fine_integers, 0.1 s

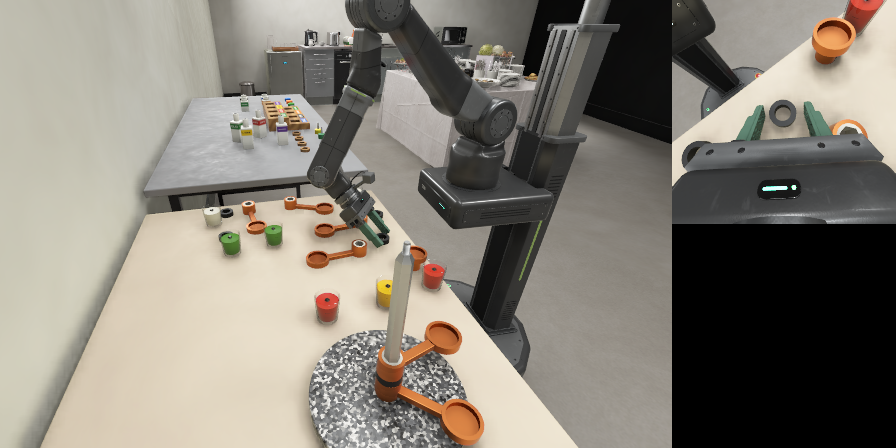R 371 126 16, -59 39 -71, 54 84 0, 56. Camera 628 842 502, -16 -84 -51, -98 18 0
37051,12635,1639,-6735,-22764,-2797,5594

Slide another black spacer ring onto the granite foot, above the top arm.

37043,12618,1627,-6734,-22774,-2796,2494
